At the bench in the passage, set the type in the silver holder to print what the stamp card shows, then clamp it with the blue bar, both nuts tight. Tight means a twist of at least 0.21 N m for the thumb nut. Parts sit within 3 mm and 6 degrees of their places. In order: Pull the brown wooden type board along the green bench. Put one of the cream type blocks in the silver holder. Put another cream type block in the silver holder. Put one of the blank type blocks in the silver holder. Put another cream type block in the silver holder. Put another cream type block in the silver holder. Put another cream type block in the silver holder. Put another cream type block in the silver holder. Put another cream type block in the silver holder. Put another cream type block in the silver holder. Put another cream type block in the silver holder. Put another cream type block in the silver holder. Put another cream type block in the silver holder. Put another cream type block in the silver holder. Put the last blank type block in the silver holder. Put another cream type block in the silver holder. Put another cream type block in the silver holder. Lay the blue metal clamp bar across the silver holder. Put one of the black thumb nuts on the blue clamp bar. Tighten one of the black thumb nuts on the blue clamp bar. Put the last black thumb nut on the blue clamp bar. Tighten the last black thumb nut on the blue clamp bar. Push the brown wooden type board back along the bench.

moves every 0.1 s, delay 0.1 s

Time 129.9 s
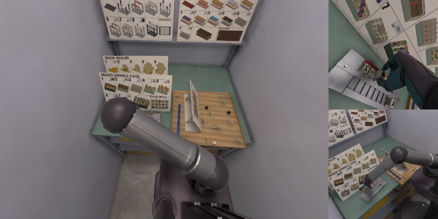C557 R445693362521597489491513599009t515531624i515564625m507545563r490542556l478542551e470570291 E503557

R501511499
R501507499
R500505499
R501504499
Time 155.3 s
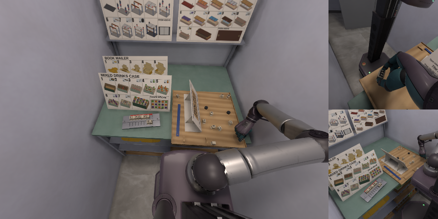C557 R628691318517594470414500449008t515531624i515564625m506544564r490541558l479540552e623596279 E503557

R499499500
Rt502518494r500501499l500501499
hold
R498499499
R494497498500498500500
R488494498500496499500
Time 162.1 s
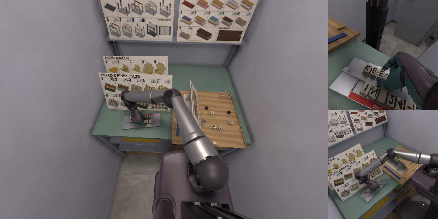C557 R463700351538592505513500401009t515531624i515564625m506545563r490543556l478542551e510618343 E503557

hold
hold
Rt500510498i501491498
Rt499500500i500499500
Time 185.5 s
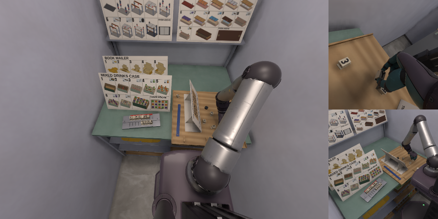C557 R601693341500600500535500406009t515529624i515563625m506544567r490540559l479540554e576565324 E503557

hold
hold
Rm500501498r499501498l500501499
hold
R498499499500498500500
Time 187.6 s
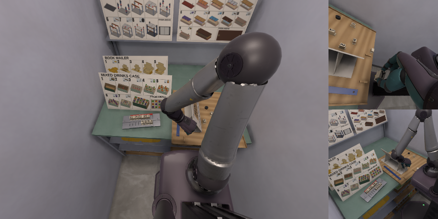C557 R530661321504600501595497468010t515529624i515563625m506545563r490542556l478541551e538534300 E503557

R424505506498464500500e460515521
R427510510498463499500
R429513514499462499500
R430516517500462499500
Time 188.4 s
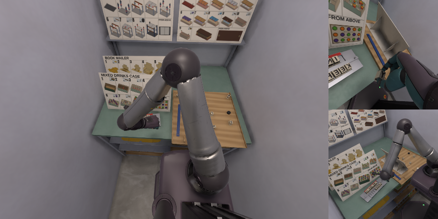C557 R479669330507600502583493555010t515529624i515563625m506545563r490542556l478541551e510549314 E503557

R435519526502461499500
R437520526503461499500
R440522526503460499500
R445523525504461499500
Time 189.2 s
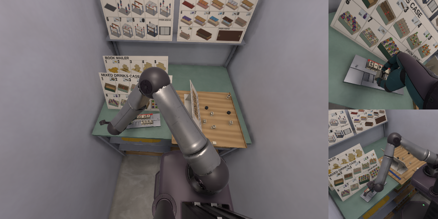C557 R439685347504599512509487599010t515529624i515563625m506545563r490542556l478541551e492566319 E503557

R493514505501486501500
R499509502
R501504500500497501500
hold
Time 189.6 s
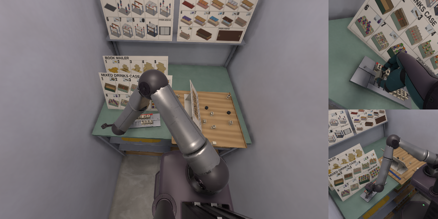C557 R436690348501599514493486599010t515529624i515563625m506545563r490542556l478541551e491570320 E503557

hold
R502499500
hold
R502503500
R503509500501500501500
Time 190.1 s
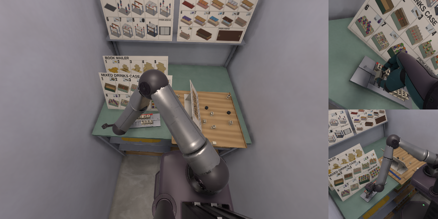C557 R436690349501599514492486599010t515529624i515563625m506545563r490542556l478541551e491570320 E503557

R503514499
R502515499
R502513499
R501510499501500500500
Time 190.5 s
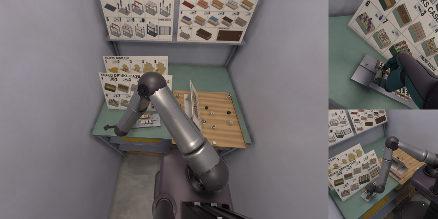C557 R436695349500599514493486599010t515529624i515563625m506545563r490542556l478541551e490573321 E503557

R501507499
R501505499
R501503498
R501502497
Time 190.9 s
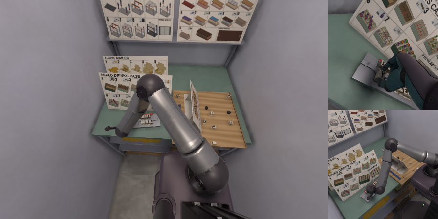C557 R437697349500599515493485599010t515529624i515563625m506545563r490542556l478541551e488576322 E503557

R501501497498500500500
R501501499496500500500
R501501501493500499500
R501502503490500499500
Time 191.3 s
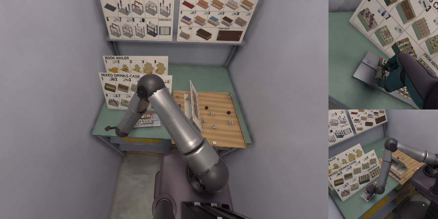C557 R437698348500599512493488599010t515529624i515563625m506545563r490542556l478541551e488576322 E503557

R500501503490500499500
R501501503493500500500
R500500501496500500500
hold
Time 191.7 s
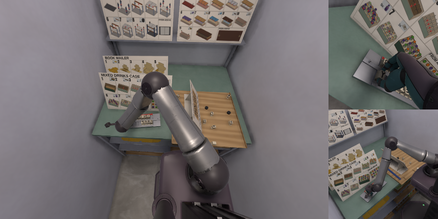C557 R436699349501600502493498600010t515529624i515563625m506545563r490542556l478541551e492576325 E503557

hold
hold
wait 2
R502499499
R503499500
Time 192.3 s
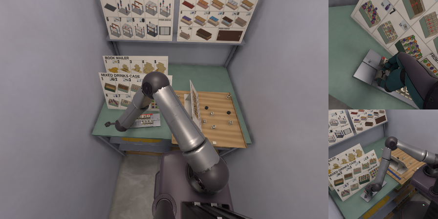C557 R436699349501600501493499600010t515529624i515563625m506545563r490542556l478541551e492576325 E503557

hold
hold
hold
R501499499t500509498i501492498
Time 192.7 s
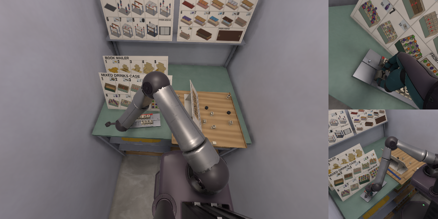C557 R437699349501600501492499600010t515529624i515563625m506545563r490542556l478541551e493576325 E503557

Rt500501500i500500501
Rt500498500i500502500
Rt500498500i500502500
hold
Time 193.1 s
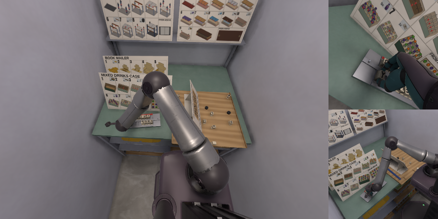C557 R437699349501600501493499600012t515528624i515564626m506545563r490542556l478541551e493576325 E503557

hold
R501496499
R501490499
R502479499500498500500t500498500i500503500
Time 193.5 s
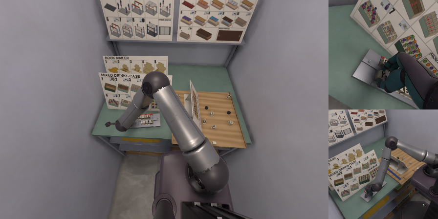C557 R437699349501600501493499600014t515526624i515565625m506545563r490542556l478541551e493576325 E503557

R504465499500495500500
R514454500500489500500m500500502r500499501l500499501
R529447501500480501500t500498500i500502500m500499506r501497503l501498503
R546447502500474501500i500502500r500499506l501498505
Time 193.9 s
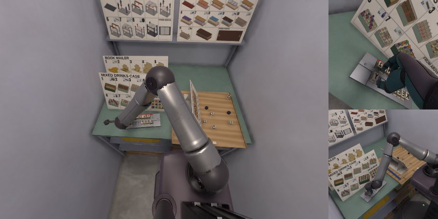C557 R438689349501600501487499599017t515525624i515568625m506545563r490542556l478541551e498567323 E503557

R559452503499470501500m500500506r500500505
R567459502499470500500m500500502r500500503
R571465502499471500500m500500502r500500502l500500502
R572470501499473500500m500500502r500500502
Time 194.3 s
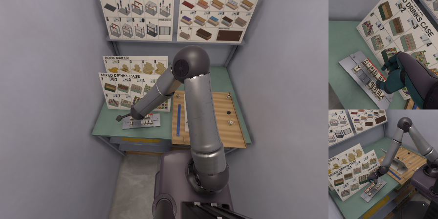C557 R456672351500600501455499589019t515524624i515570625m506544570r490540562l479539556e520548317 E503557

R570473500498475500500r500500502l500500502
R567475500498477500500m500500502r500500502
R566475499499480500500m500500502r500500502l500500502
R566475500499481501500m500500502
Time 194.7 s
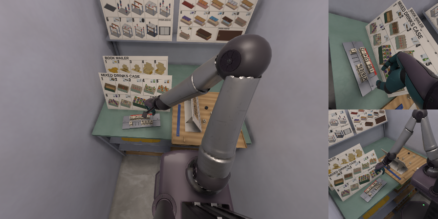C557 R480662352500600500430500571019t515523624i515570625m507543572r490540564l478539558e544538307 E503557

R569474499499482501500e555494461
R572475499499482501500e545495459
R575478498500483501500e536497460
R576482497500483501500
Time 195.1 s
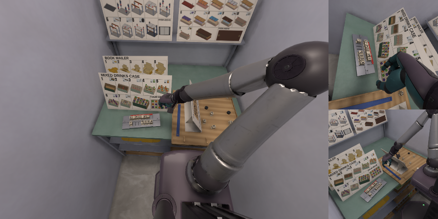C557 R503653352500600499415500553019t515523624i515570625m507543574r490540566l478539560e564535294 E503557

R578489495500484501500
R579496494500484501500
R579504493500484500500
R578511493500484500500
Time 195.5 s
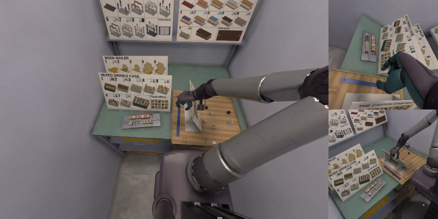C557 R530649350499600500406499535019t515523624i515570625m507543574r490540566l478539560e575536283 E503557

R576518493500485500500
R575523493500485500500
R573530492500485500500
R570536492500485499500
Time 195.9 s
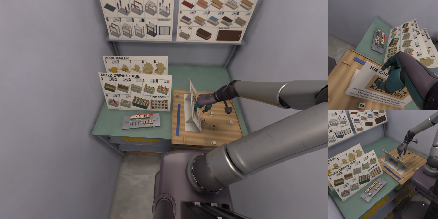C557 R557654348499600500401499517019t515523624i515570625m507543574r490540566l478539560e588543282 E503557

R565543492500486499500
R558549493500487499500
R547553494500490499500
R535553496500492499500
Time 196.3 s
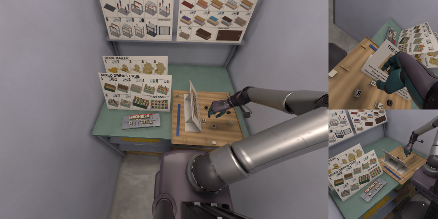C557 R580668345499600500400499499019t515523624i515570625m507543574r490540566l478539560e601556285 E503557

R522547497500495499500
R512540498
R506529498
R502519499
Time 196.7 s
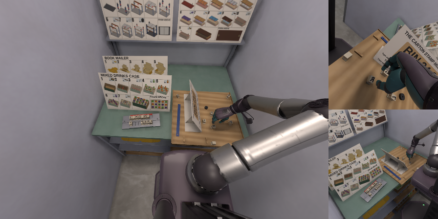C557 R590685344499600499400499492019t515523624i515570625m507543574r490540566l478539560e609570290 E503557

R500510499
hold
hold
hold
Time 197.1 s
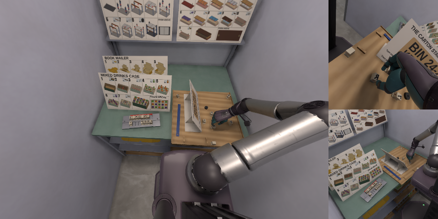C557 R591690344500600500400500492019t515523624i515570625m507543574r490540566l478539560e611573292 E503557

hold
hold
R498499500
hold
R497499499
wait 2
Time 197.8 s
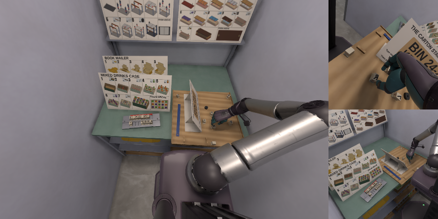C557 R590690344500600500400500492019t515523624i515570625m507543574r490540566l478539560e610573292 E503557

R500499499
hold
R500503499500499500500
R500511499
R500519499
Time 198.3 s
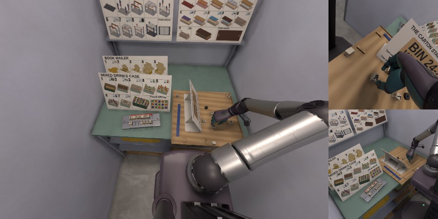C557 R590690344500600500400500492019t515523624i515570625m507543574r490540566l478539560e611573292 E503557

R500523499500499500500
R500521499
R500516498
R500510499
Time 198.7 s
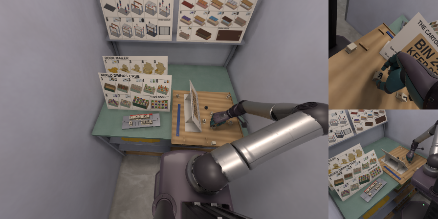C557 R590698344500600499400499490019t515523624i515570625m507543574r490540566l478539560e612579294 E503557

R499505499
hold
R499500499
Rt501504500i500496500
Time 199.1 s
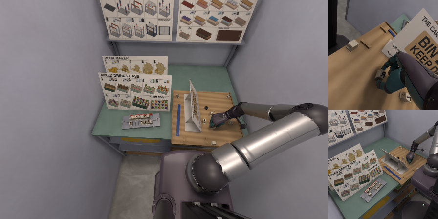C557 R591700344500600499400500490019t515523624i515570625m507543574r490540566l478539560e613581295 E503557

Rt500501500i500499500
Rt501507499i501493499m500500499r500500499l501500499
Rt500503500i500495500m500500501r500500501l501500500
hold
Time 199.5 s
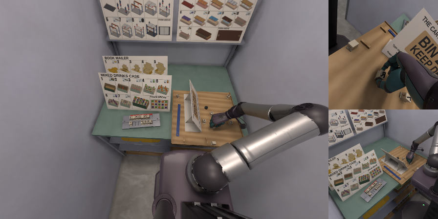C557 R591700344500600499400500490012t515528624i516566625m507543573r490540565l479539559e613581295 E503557

Ri499500500
Rt501507498i501493497m500500498r500500498l500500499
Rt501514496i502486495m500500497r500500497l500500497
Rt501516495i502485495m500500497r500500497
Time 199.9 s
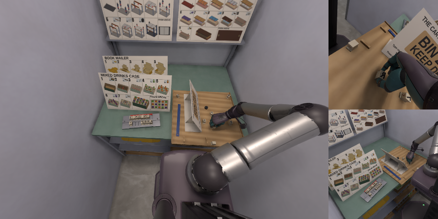C557 R591700344500600499400500490010t515529624i515564625m507543573r490540565l479539559e613581295 E503557

R499496499t501517495i502485495m500500497r500500497l501500497
R499491499m500500497r500500497
R499484499m500500497r500500497l501501498
R499478499m500500497r500500497l500500498
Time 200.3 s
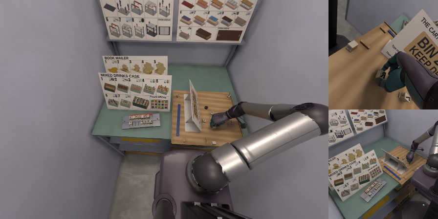C557 R591699344500600500400500490009t515530624i515563624m507544569r490540562l479539556e613580295 E503557

R499476499
R500477499m500500497r500501497l500500498
R500485499
Rm500500497l500501498
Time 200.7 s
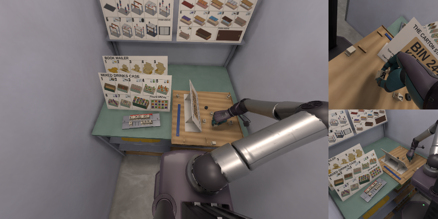C557 R591691344500600500400500490009t515530624i515563624m507544566r490540558l479540553e611575293 E503557

R499497499
Rm500501498r499501499l500501499
R499499499
R499499499
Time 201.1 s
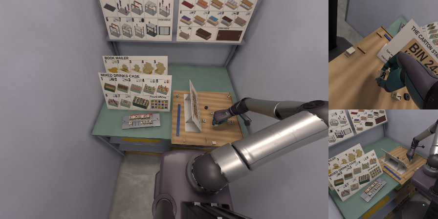C557 R591690344500600499400500490009t515530624i515563624m507544563r490541557l478541551e610573292 E503557

R498496499500503500500r500501499l500501499
R495490499500506500500
R487478499500510500500e491478490
R478466500500513501500e486469486
R466455501500516502500e479459481
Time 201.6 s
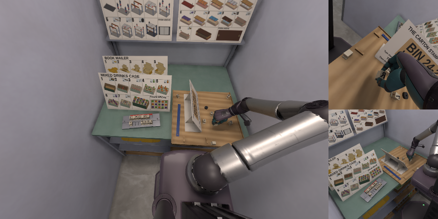C557 R589687344500600499400500496010t515530624i515563624m507545563r490542556l478542551e609570290 E503557

R457448501500518502500
R449444502501518502500
R444445502501518503500
R440448504501518503500
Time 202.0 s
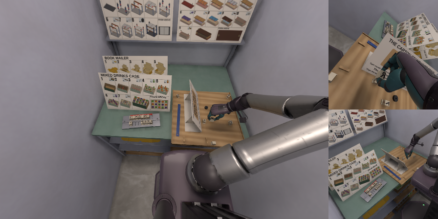C557 R576670345498600500401498517010t515530624i515563624m507545563r490542556l478542551e601555283 E503557

R437453505501519503500
R433461509501521502500
R429470511501523502500
R426484514501525502500
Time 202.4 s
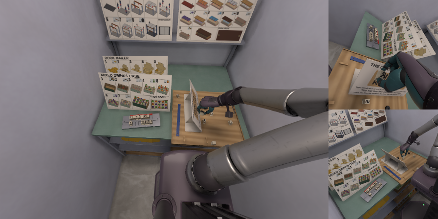C557 R554653347495600502408495539010t515530624i515563624m507545563r490542556l478542551e586541276 E503557

R425497516502526501500
R424509516502526501500
R425516515502525500500
R424520511502524500500
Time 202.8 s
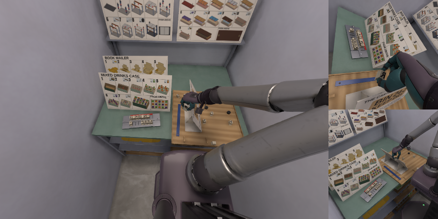C557 R528650352496600504424494565010t515530624i515563624m507545563r490542556l478542551e576535280 E503557

R424521507502522500500e497527571
R423521503502521501500e489535579
R423519500502519501500e474538581
R422518497502518501500e454538577
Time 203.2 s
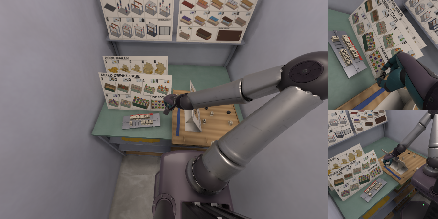C557 R502657355497600507445493583010t515530624i515563624m507545563r490542556l478542551e574543301 E503557

R422517494502517501500e438537569
R422518491502516501500e426538560
R424520490502515501500e419539549
R426525489503515501500e415543539
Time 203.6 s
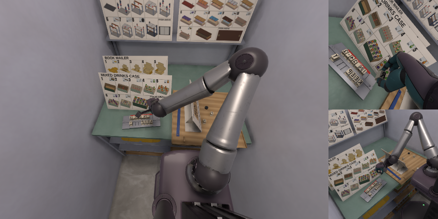C557 R475664354497600509464491593010t515530624i515563624m507545563r490542556l478542551e555556326 E503557

R430530489503514501500e415547529
R441536489502513501500e423548519
R454540491502511500500e435547512
R470540494501508500500
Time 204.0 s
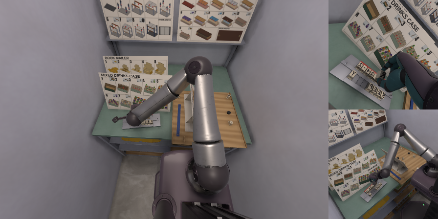C557 R450674350498599512481488597010t515530624i515563624m507545563r490542556l478542551e526571337 E503557

R482536496501506500500
R492527498
R497519498501502501500
hold
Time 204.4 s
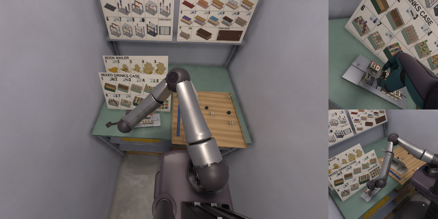C557 R442687349499599513489487599010t515530624i515563624m507545563r490542556l478542551e512584339 E503557

hold
R501500499
hold
hold
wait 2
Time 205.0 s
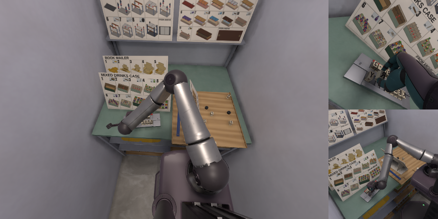C557 R441690349498599513490487599010t515530624i515563624m507545563r490542556l478542551e511586340 E503557

R502499499
R503499499
hold
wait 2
R501506499
